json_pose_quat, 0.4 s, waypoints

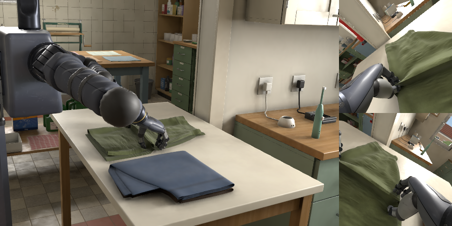R 391 -239 18, 7 19 -98, 100 -8 6, 40, tips 16 21 124, 21 76 125, 4 77 125, -13 74 122, -28 76 109. L 425 -7 19, 2 -2 -100, -100 0 -2, 2, tips 16 -42 124, 23 -56 127, 4 -61 125, -13 -51 122, -27 -53 110. Base. Camera -237 -1320 502, 52 81 -28, 85 -53 5
{"right": {"position": [0.391, -0.239, 0.018], "rotation": [0.043, -0.728, -0.678, -0.091], "gripper": 0.040, "thumb": [0.016, 0.021, 0.124], "index": [0.021, 0.076, 0.125], "middle": [0.004, 0.077, 0.125], "ring": [-0.013, 0.074, 0.122], "little": [-0.028, 0.076, 0.109]}, "left": {"position": [0.425, -0.007, 0.019], "rotation": [0.000, 0.705, -0.709, 0.016], "gripper": 0.002, "thumb": [0.016, -0.042, 0.124], "index": [0.023, -0.056, 0.127], "middle": [0.004, -0.061, 0.125], "ring": [-0.013, -0.051, 0.122], "little": [-0.027, -0.053, 0.110]}, "base": [0.000, 0.000, 0.000]}

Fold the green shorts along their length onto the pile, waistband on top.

{"right": {"position": [0.391, -0.239, 0.013], "rotation": [0.039, -0.728, -0.678, -0.095], "gripper": 0.030, "thumb": [0.015, 0.027, 0.124], "index": [0.021, 0.071, 0.125], "middle": [0.004, 0.073, 0.125], "ring": [-0.013, 0.068, 0.122], "little": [-0.027, 0.071, 0.109]}, "left": {"position": [0.424, -0.007, 0.015], "rotation": [0.002, 0.704, -0.710, 0.012], "gripper": 0.000, "thumb": [0.017, -0.059, 0.117], "index": [0.020, -0.041, 0.122], "middle": [0.004, -0.059, 0.124], "little": [-0.027, -0.054, 0.110]}}
